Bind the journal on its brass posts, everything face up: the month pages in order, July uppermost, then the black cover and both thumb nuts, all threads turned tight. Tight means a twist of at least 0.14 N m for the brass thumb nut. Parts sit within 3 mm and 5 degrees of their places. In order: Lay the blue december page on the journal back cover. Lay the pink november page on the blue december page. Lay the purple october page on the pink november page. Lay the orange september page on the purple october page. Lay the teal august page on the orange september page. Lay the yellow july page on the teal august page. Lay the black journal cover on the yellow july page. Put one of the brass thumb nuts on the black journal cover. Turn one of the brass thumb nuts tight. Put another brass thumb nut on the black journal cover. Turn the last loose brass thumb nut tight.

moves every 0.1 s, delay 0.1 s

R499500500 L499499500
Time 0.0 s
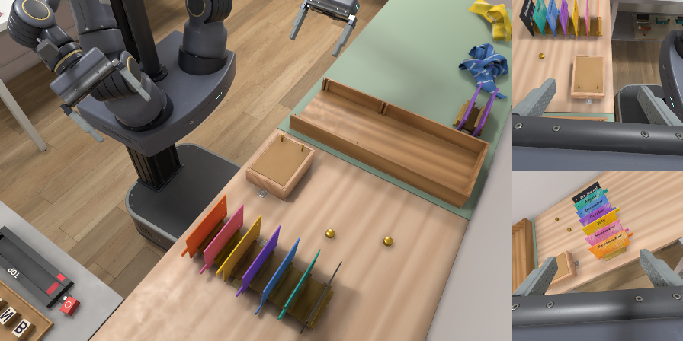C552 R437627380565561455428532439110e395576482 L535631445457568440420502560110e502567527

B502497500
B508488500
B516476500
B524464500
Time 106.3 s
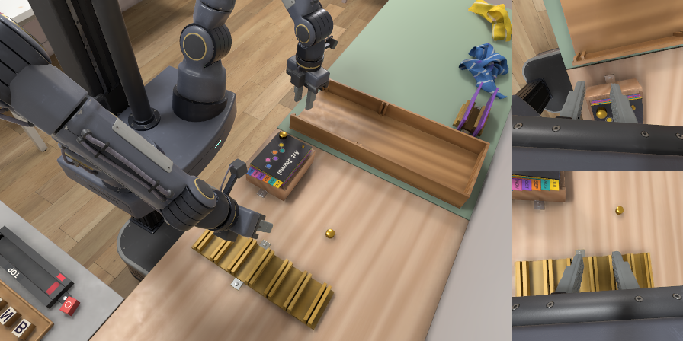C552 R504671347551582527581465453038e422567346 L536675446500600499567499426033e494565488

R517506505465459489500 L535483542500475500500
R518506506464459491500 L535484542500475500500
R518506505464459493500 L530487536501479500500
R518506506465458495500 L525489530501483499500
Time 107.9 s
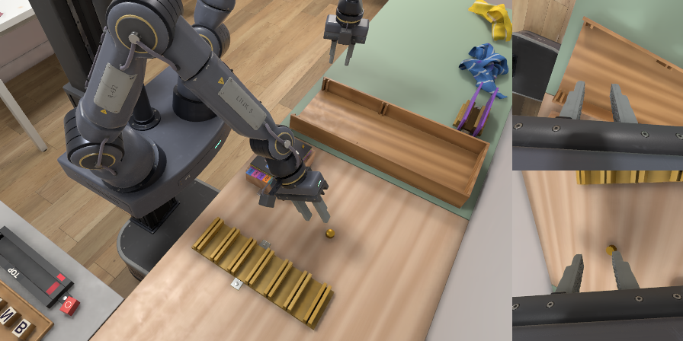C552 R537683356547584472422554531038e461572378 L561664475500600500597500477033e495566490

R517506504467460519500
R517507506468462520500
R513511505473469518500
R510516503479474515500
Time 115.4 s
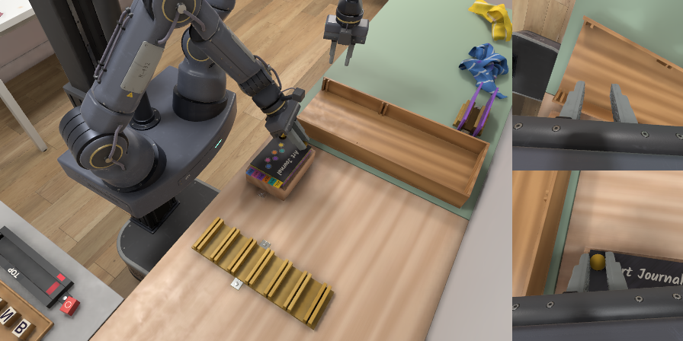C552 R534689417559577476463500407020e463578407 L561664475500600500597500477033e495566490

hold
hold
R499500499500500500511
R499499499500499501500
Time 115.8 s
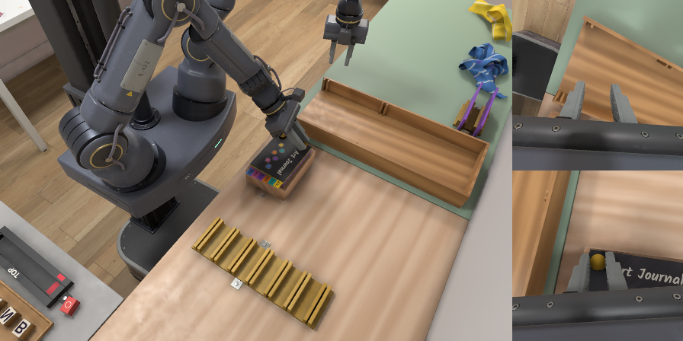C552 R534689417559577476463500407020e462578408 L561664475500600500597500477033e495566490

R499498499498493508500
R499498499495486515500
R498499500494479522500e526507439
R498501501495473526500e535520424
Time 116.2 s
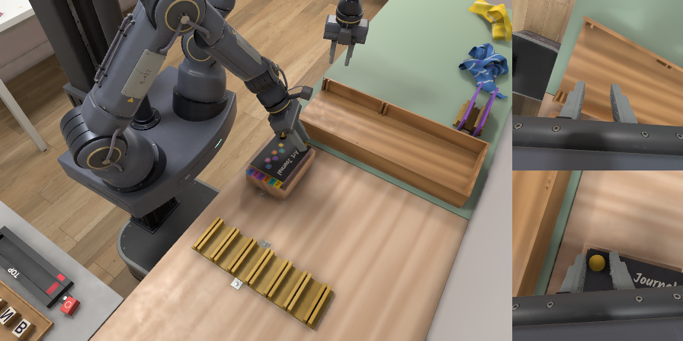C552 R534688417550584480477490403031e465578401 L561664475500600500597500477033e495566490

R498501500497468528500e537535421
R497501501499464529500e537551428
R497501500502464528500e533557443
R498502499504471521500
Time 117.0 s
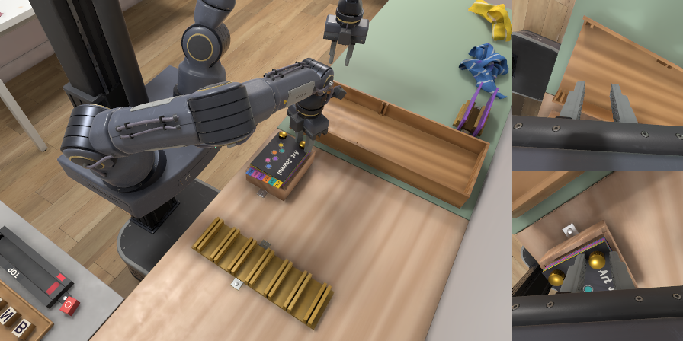C552 R533690417500600500553500415031e486604361 L561664475500600500597500477033e495566490

R499499500500500500500
hold
hold
hold
R499499499500523500500
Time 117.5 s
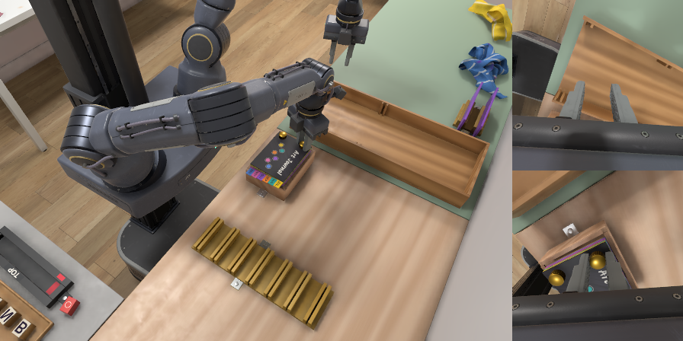C552 R533690418500600500553500415020e486604361 L561664475500600500597500477033e495566490

R499499499500546500500e498493506
R499499500500555500500
R498499500500555500500
R498499500500555500500
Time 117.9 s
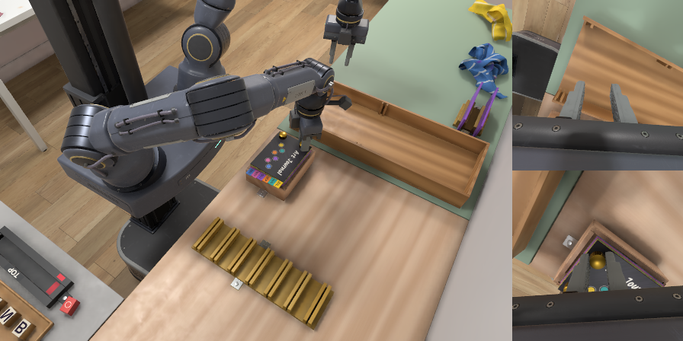C552 R533690417500600500503500400020e486601363 L561664475500600500597500477033e495566490

R498499500500556500500
R499500500500555500500
R499500500500555500500
R499499500500555500500
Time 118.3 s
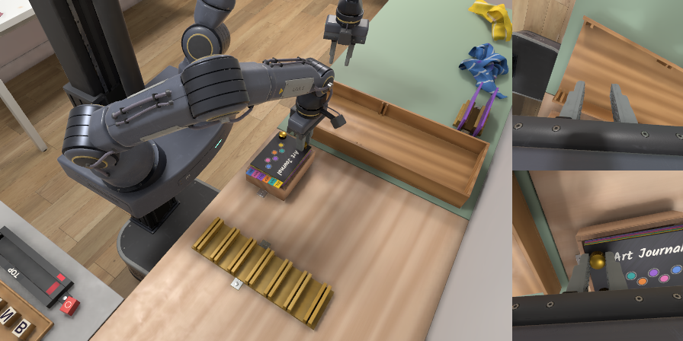C552 R533690418500600500429500430020e483596368 L561664475500600500597500477033e495566490

R499499500500555500500
R499499500500555500500
R499499500500554500500
R499499500500555500500
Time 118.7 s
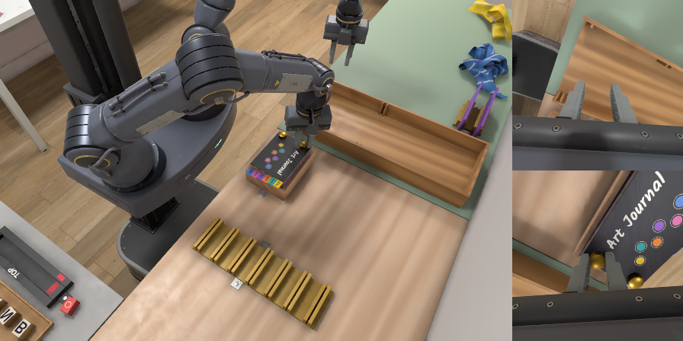C552 R533690418500600500401500516020e481590376 L561664475500600500597500477033e495566490

R499499500500555500500
R499499500500554500500
R499499499500555500500
R499499499500555500500e495496514
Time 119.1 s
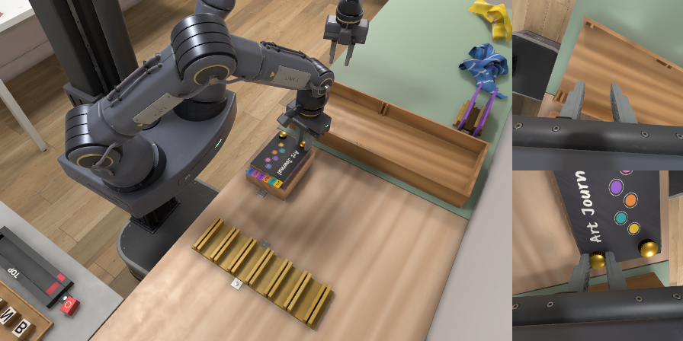C552 R533690418500600501436500577020e479588381 L561664475500600500597500477033e495566490

R499499499500556500500
R499499500500556500500
R499499500500554500500
R499500499500555500500
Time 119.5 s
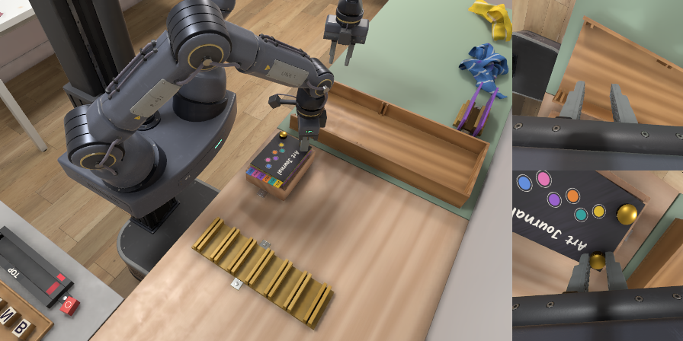C552 R533690418500600500513500599020e476586389 L561664475500600500597500477033e495566490

R499499499500555500500
R498499499500555500500
R498499499500555500500
R499500499500554500500
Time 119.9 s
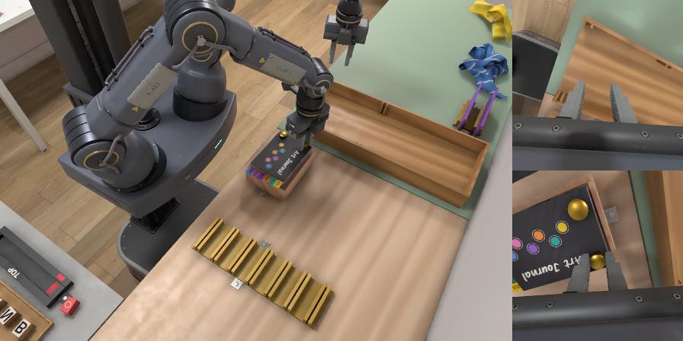C552 R533690418500600500582500557020e474584397 L561664475500600500597500477033e495566490

R499500500500555500500
R499500500499556500500
R498499500499556499500
R498499499500554500500
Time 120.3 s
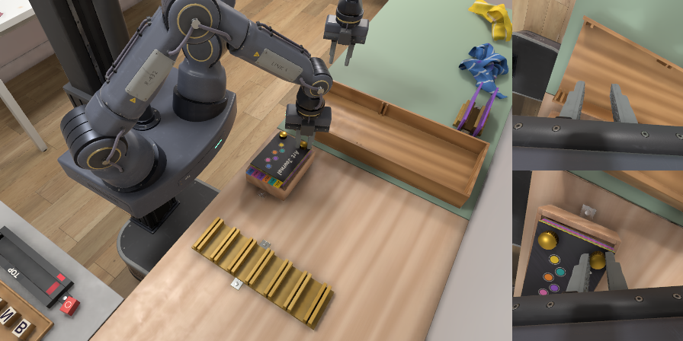C552 R533690417500600500598500479020e471585407 L561664475500600500597500477033e495566490

R498500499500555500500
R498500499500555500500
R498499499500552500500
R499499499500532500500e497507516
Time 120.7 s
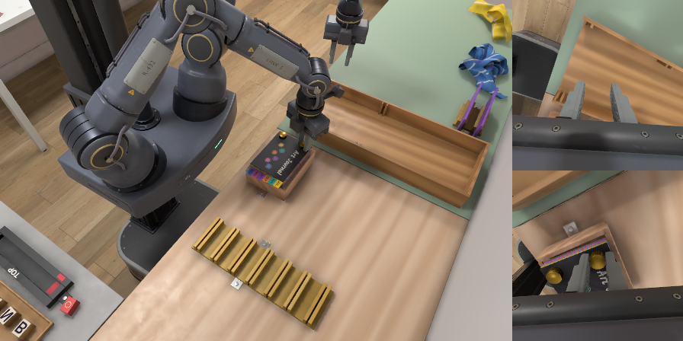C552 R533690418500600500551500414020e469587415 L561664475500600500597500477033e495566490

hold
hold
hold
R498499500500500500510
hold
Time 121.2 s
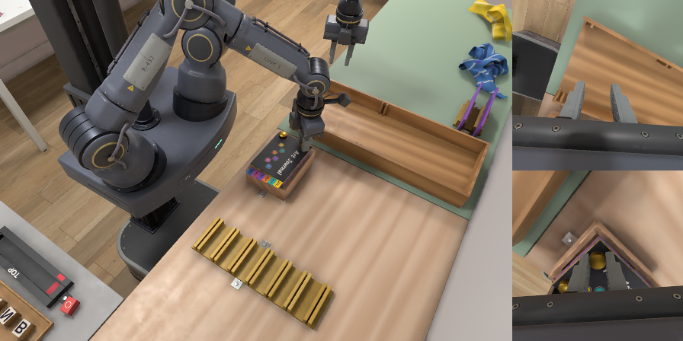C552 R533690417500600500525500403020e468588420 L561664475500600500597500477033e495566490

hold
hold
R499500500500487500500
R499500500500465500500
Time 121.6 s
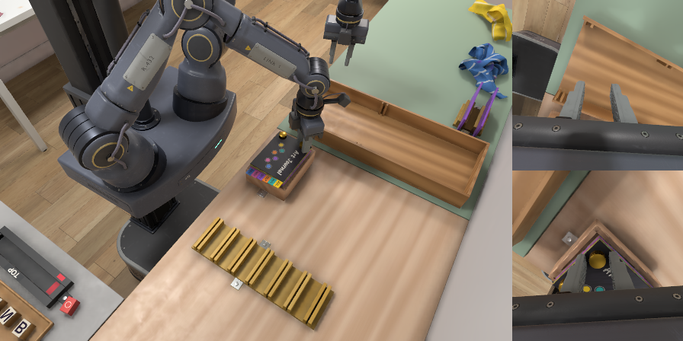C552 R533690417500600500527500404030e467588420 L561664475500600500597500477033e495566490

R499499499500450500500
R499499499500444500500
R499499500500445500500
R499499500500444500500
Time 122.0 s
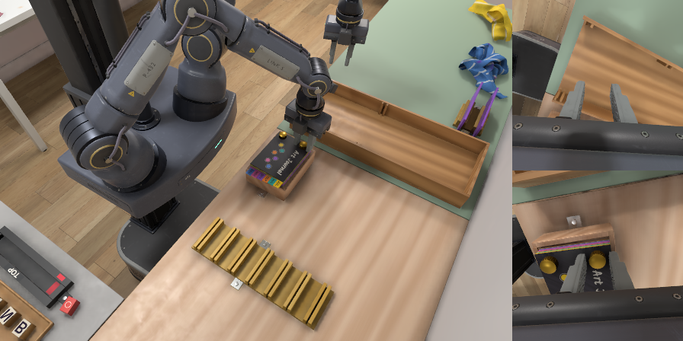C552 R533690417500600500590500456030e470586411 L561664475500600500597500477033e495566490

R499499500500444499500
R499499500500445500500
R499499500500444500500
R499500499500445500500
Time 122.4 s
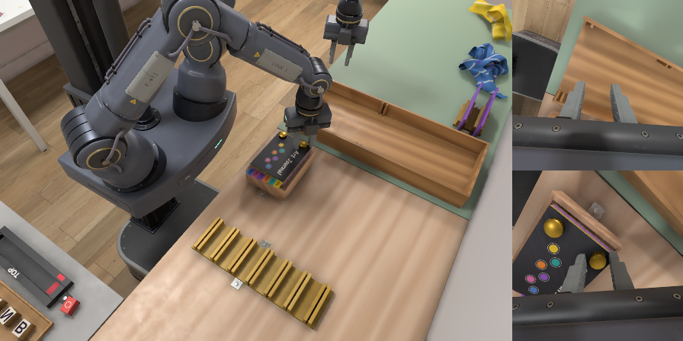C552 R533690418500600500596500527030e472584404 L561664475500600500597500477033e495566490

R498500499500444500500
R499499500500445500500
R499499500500444500500
R499499500500445500500
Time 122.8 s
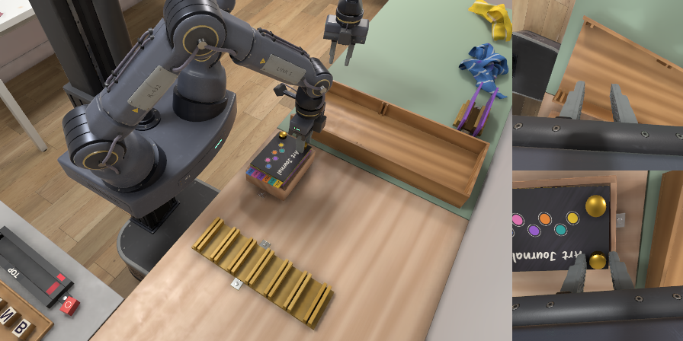C552 R533690418501600500534500594030e475585392 L561664475500600500597500477033e495566490

R498499500500445501500
R498499500500445501500
R499500500500445500500
R499500500500444500500
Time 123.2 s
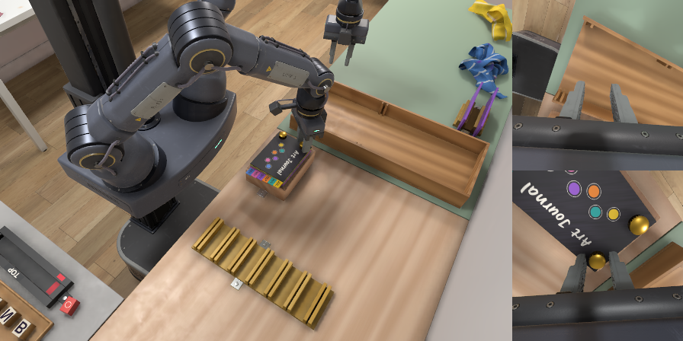C552 R533690418500600500463500593030e477586386 L561664475500600500597500477033e495566490

R498500499500444500500
R499499499501444500500
R499499500501444500500
R499499500500444500500
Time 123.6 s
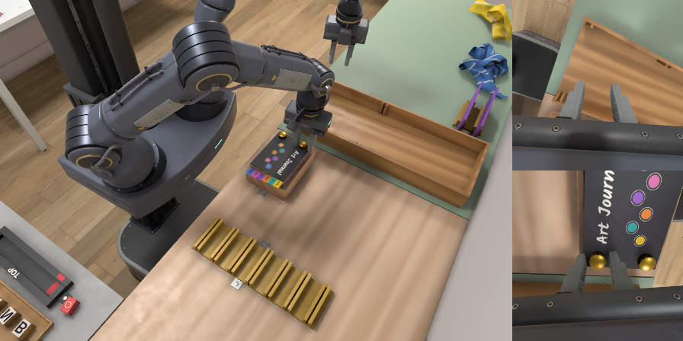C552 R533690417499600501406499535030e480590378 L561664475500600500597500477033e495566490

R498499500500445500500
R498500500500444500500
R499500499500445499500
R499499499500443499500
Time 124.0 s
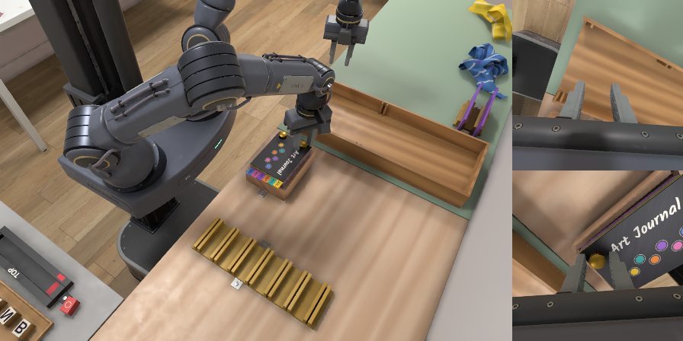C552 R533690418499600500412499453030e482594372 L561664475500600500597500477033e495566490

R499499500500445500500
R499500500500445500500
R499500499500445500500
R498499500500445500500
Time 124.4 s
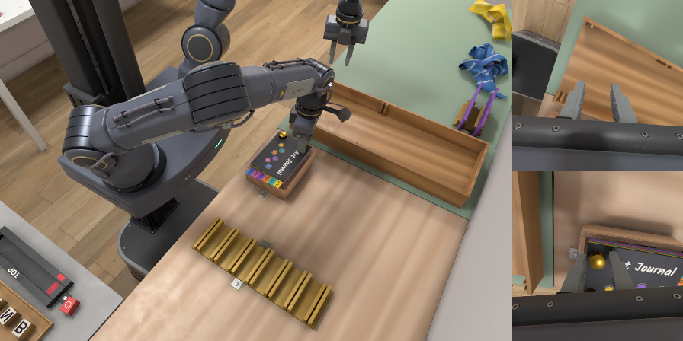C552 R533690417500600499475499403030e484598366 L561664475500600500597500477033e495566490

R499499500500444500500
R499499500500444500500
R499500500500458500470
R499499499500479500500
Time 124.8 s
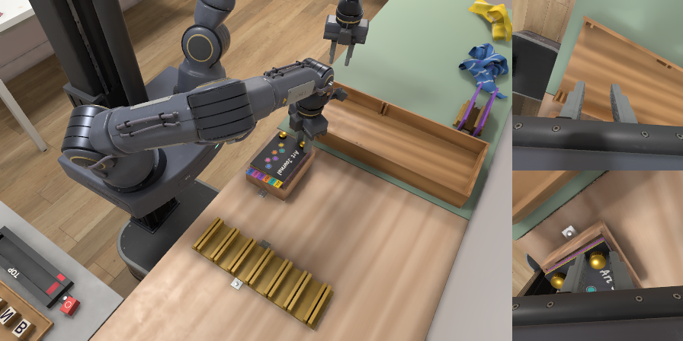C552 R533690418500600499554499416030e486603362 L561664475500600500597500477033e495566490

hold
hold
hold
R499500500
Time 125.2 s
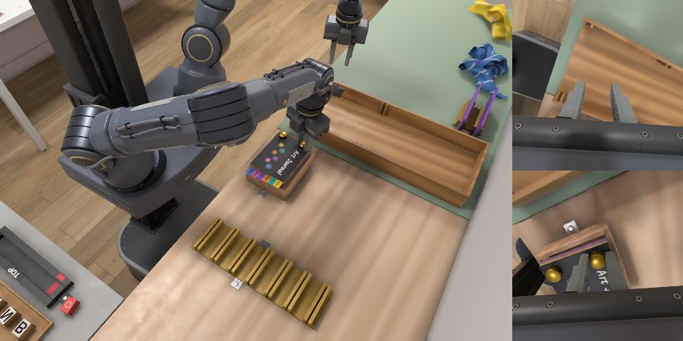C552 R533690417500600499562499422021e486604361 L561664475500600500597500477033e495566490

hold
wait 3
R499500500500522500500e500499501
R499500500500544500500
R498500500500554499500
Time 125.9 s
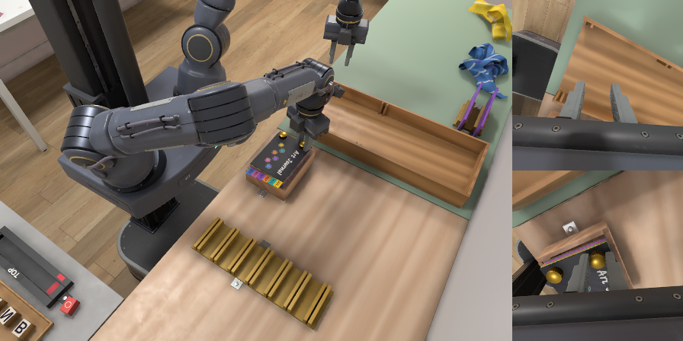C552 R533690417500600499552499415020e486604361 L561664475500600500597500477033e495566490

R498500500500554499500
R498500500500552500500
R499500500500554500500
R499500500500554500500
